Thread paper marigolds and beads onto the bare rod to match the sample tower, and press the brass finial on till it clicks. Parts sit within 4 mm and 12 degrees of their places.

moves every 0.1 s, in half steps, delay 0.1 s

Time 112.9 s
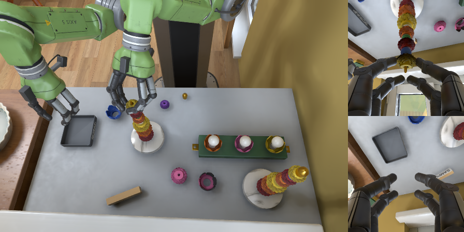C565 R411629310492597476595500469031t518476646i518524647m482524647r482476647e449607383 L462619310476580445592500460030t518523646i518477646m482490643r482510642e528606389

L509496518t500506500i500494500m500492501r500509501
L515494536t500506500i500494500m500486503r500514503
L525490560t500503500i500497500m500486503r500513503
L532490577500502500500m500490502r500510502
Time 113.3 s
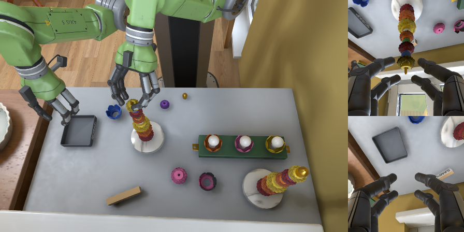C565 R411629310492597476595500469031t518476646i518524647m482524647r482476647e449607383 L464618314476580445591500460041t518529646i518471646m482480645r482521644e529607391

L540502580503506500500m500494501r500506501
L541520573505510497500r500503501
L542550559511516493500m500498501
L542574546515522492500
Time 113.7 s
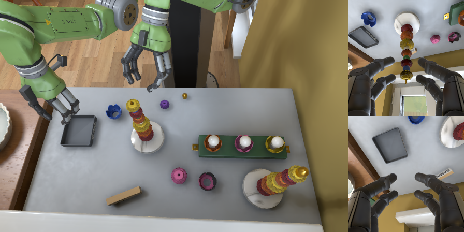C565 R411629311492597476595500469031t518476646i518524647m482524647r482476647e449607383 L471620330474581448589500455041t518529646i518471646m482472646r482528646e539610400

L543588539517526489500
L543590539517528489500
L542590540516528487500
L543588542515528489500
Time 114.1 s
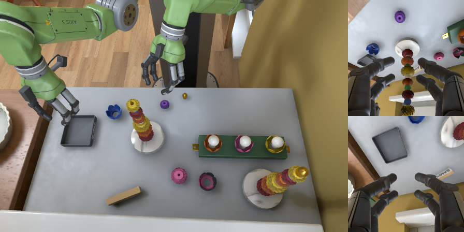C565 R411629310492597476595500469031t518476646i518524647m482524647r482476647e449607383 L480638338472589463579500439041t518529646i518471646m482471647r482528646e549613407

L543588542513526487500
L542588540513526487500
L540584539512526486500
L537578536512524486500
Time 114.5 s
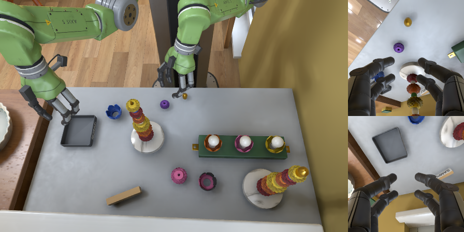C565 R411629311492597476595500469031t518476646i518524647m482524647r482476647e449607383 L488657347474594477566500425041t518529646i518471646m482471647r482528646e556616414

L530562530509518489500
L519542521505514494500
L511522512
L506508505501502498500
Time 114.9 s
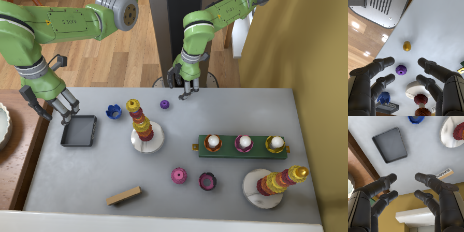C565 R411629311492597476595500469031t518476646i518524647m482524647r482476647e449607383 L493668352478596485556500417041t518529646i518471646m482471647r482528646e559618417

hold
hold
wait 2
L499498502
hold
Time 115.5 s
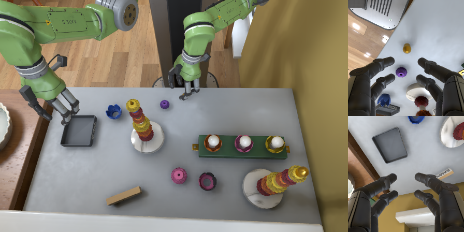C565 R411629311492597476595500469031t518476646i518524647m482524647r482476647e449608383 L494669352478597486556500417041t518529646i518471646m482471647r482528646e559618418

hold
hold
L502512501t500495500i500504500m500505500r500495500
L503526500
L503542500t500496500i500504500m500505500
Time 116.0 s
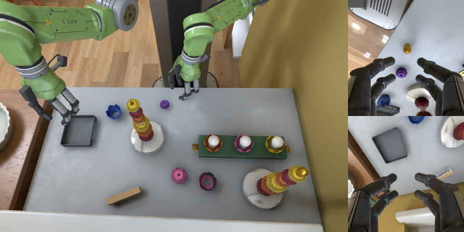C565 R411629311492597476595500469031t518476646i518524647m482524647r482476647e449607383 L494670352478597486556500417037t518526646i518473646m482473647r482526646e559618417

L501550498i500503499m500504499r500497499
L503548500t500494499i500508498m500509498r500492498
L502534501t500499500i500501500m500501500r500499500
L502518501t500496499i500504499m500505499r500495499
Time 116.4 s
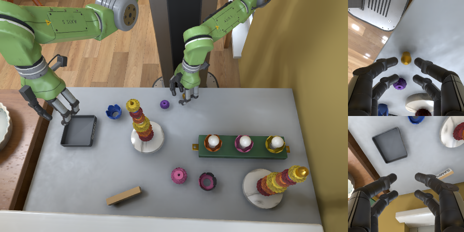C565 R411629311492597476595500469031t518476646i518524647m482524647r482476647e449608383 L494679352478597486556501417028t518522646i518478645m482479646r482522645e559620418

Lt500503501i500498502m500496501r500503502
Li500498501r500503501
hold
Lt500497500i500502500m500502500r500497500
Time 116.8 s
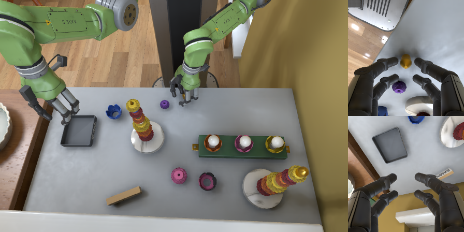C565 R411629311492597476595500469031t518476646i518524647m482524647r482476647e449607383 L494681352478597486556500417029t518523647i518478646m482478646r482522646e559620418

L500500503498502499500t500491500i500508500m500509500r500491500
L500500503498504499500t500495500i500503500m500503500r500497500
L499498502500504500500t500495498i500507498m500507498r500493498
L500498500500504500500t500492497i500512496m500511496r500489496
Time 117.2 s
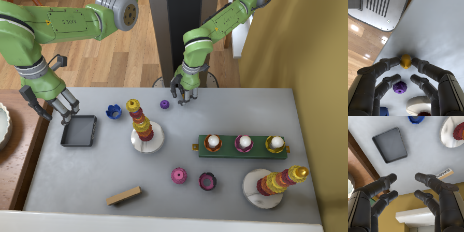C565 R411629311492597476595500469031t518476646i518524647m482524647r482476647e449608383 L494681352478597486555500416019t518517647i518482646m482483646r482517646e560620418

Lt500490496i500514495m500513495r500487495
L500496503500502500500
L500482503500502500500i500512496m500505499
L502462501r500497499
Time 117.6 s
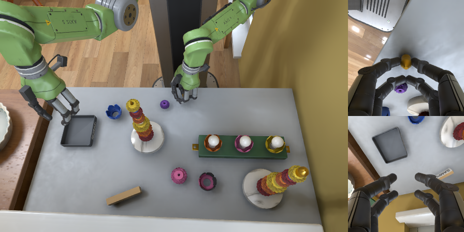C565 R411629311492597476595500469031t518476646i518524647m482524647r482476647e449608383 L494681352478597486553500415014t518515646i518484646m482493642r482507643e559620418

L498434496
L492414488501498498500
L482404475503494497500e466488463
L474404463503492497500
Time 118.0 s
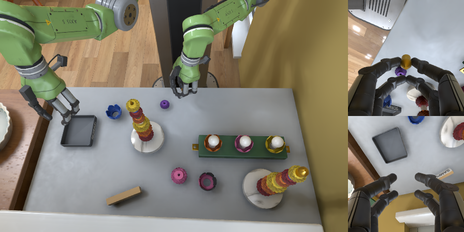C565 R411629311492597476595500469031t518476646i518524647m482524647r482476647e449607383 L493669351478597486553500415014t518515646i518485646m482494643r482507643e558618416

L469404453504492495500
L467404452504490495500
L469404450502490494500
L469404453502490494500
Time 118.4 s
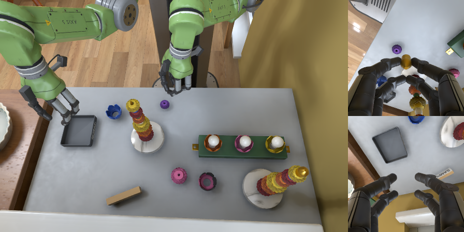C565 R411629310492597476595500469031t518476646i518524647m482524647r482476647e449608383 L487648341482598487559500419014t518515646i518485646m482494643r482507643e548613405

L469404453504492495500
L469406453504492495500
L466408451503494497500
L461412449501496498500
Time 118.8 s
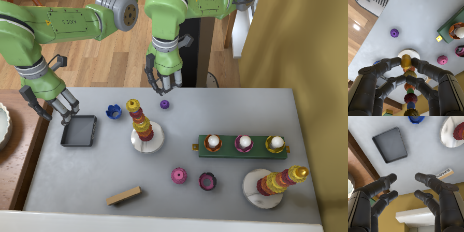C565 R411629310492597476595500469031t518476646i518524647m482524647r482476647e449608383 L480628331487598489564500423014t518515646i518485646m482494643r482507643e536601392

L454418446499500502500
L448426444496504505500
L441440446494512508500
L439454449492516509500
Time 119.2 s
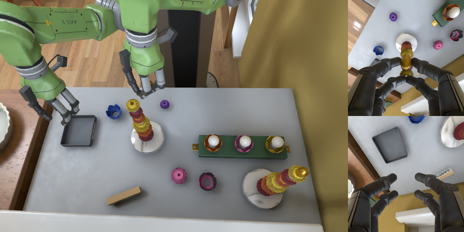C565 R411629310492597476595500469031t518476646i518524647m482524647r482476647e449608383 L470612319486598488563500422014t518515646i518485646m482494643r482507643e525587379

L448470459492516509500
L462480471492512509500
L482492487
hold
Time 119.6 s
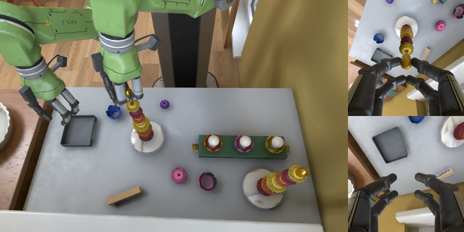C565 R411629310492597476595500469031t518476646i518524647m482524647r482476647e449608383 L460607310480597486555500416014t518515646i518485646m482494643r482507643e518582371

L502500504
hold
L502502501
L502510501
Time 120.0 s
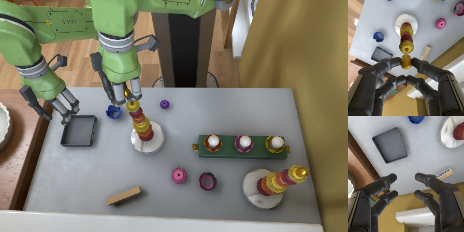C565 R411629311492597476595500469031t518476646i518524647m482524647r482476647e449608383 L460607310479597486555500416014t518515646i518485646m482494643r482507643e518582371

L503518503
L503524503
L503524503
L503520503
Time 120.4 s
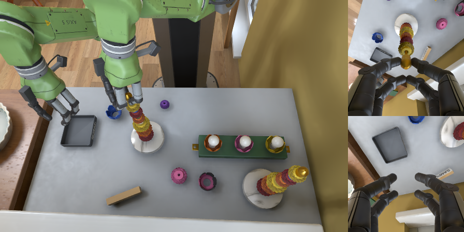C565 R411629310492597476595500469031t518476646i518524647m482524647r482476647e449608383 L460611310479597486555500416014t518515646i518485646m482494643r482507643e518585371

L503514503
hold
hold
hold
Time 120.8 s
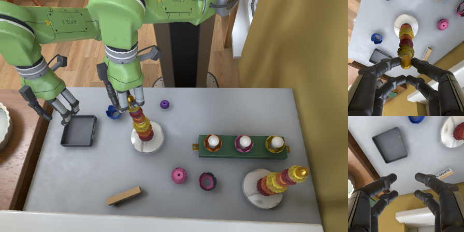C565 R411629310492597476595500469031t518476646i518524647m482524647r482476647e449608383 L460613310479597486555500416014t518515646i518485646m482494643r482507643e519587371

hold
hold
hold
hold
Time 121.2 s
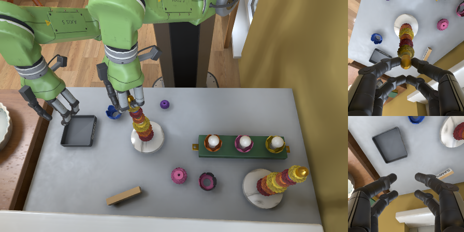C565 R411629310492597476595500469031t518476646i518524647m482524647r482476647e449608383 L460613310479597486555500416014t518515646i518485646m482494643r482507643e519587372

L502502504502500501500
L502504504
L503504503
hold
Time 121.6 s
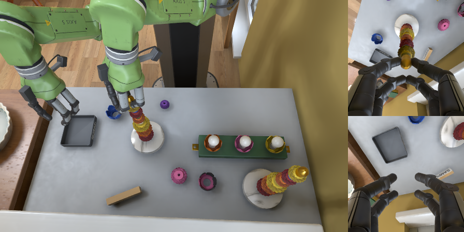C565 R411629310492597476595500469031t518476646i518524647m482524647r482476647e449608383 L460614310478597486555500416014t518515646i518485646m482494643r482507643e519587372

hold
hold
Lt500496499i500506498m500501499r500498499
L503498503500496500500t500499500i500501500m500501500r500499500
Lt500501500i500499500m500499500r500501500
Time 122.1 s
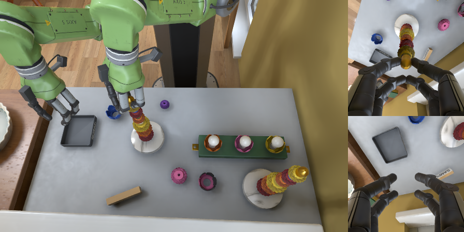C565 R411629310492597476595500469031t518476646i518524647m482524647r482476647e449608383 L460614310478597486555501416015t518515646i518484646m482494643r482507643e519587371

L502498504499496502500t500501500i500499500m500498500r500502500
Lt500502500i500498500m500497500r500503500
L503496503500498500500t500503499i500498499m500497500r500503500
L503490503t500503499i500497499m500497500r500503500
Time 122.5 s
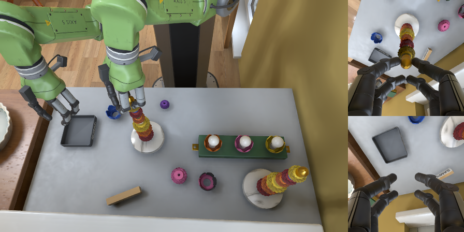C565 R411629310492597476595500469031t518476646i518524647m482524647r482476647e449608383 L460614310478596485557501418019t518517646i518482646m482492643r482509643e519588372

L502482501t500502500i500499500m500495501r500505501
L500476503i500499501m500492502r500507502
L502476504i500499501m500492503r500507503
L502484504m500494502r500506502
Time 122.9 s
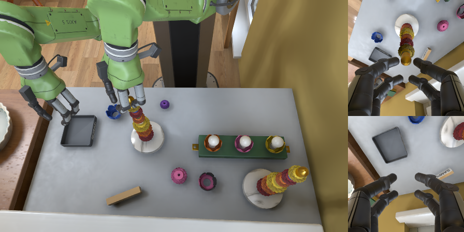C565 R411629310492597476595500469031t518476646i518524647m482524647r482476647e449608383 L460612310478597486558501418024t518520646i518480646m482486644r482514644e519586371

Lt500501500m500496501
hold
hold
L502498501498500499500t500498500i500502500m500502500r500498500
L502498501498502499500t500492500i500508500m500508500r500493500
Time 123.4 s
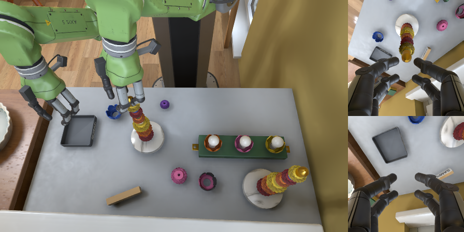C565 R411629311492597476595500469031t518476646i518524647m482524647r482476647e449608383 L460610310478597486557501418025t518521646i518480646m482480646r482520646e519584371

Lt500496500i500502500m500502500r500499500
L503500503500502500500t500496499i500508498m500507498r500493498
L502504501500502500500t500499500i500502500m500502500r500499500
L502508501t500497501i500504501m500503501r500497501
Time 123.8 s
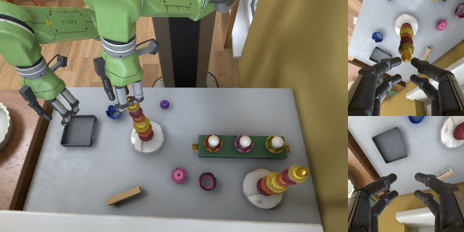C565 R411629311492597476595500469031t518476646i518524647m482524647r482476647e449608383 L460610310479597485556500417015t518515646i518485646m482485646r482516646e518584371

L500510503i500503501m500502501r500498501
L500512503t500496500i500499500m500503500r500496500
L502514501t501496498i500507497m500507497r500494497
L502518501t501495497i500508497m500507497r500494497
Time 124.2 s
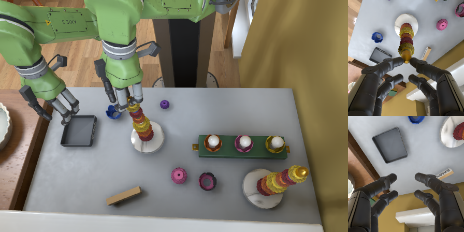C565 R411629311492597476595500469031t518476646i518524647m482524647r482476647e449608383 L460611310479597485556500417010t518513647i518488647m482488647r482513646e518585371

hold
Lm500502499
Li500507498r500499500
hold
